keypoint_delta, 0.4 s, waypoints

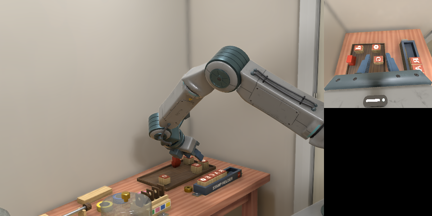R 87 616 1694, 49 65 58, 77 0 -64, 41. Camera 686, -1 25 97, 100 3 0

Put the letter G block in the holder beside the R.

R508526511
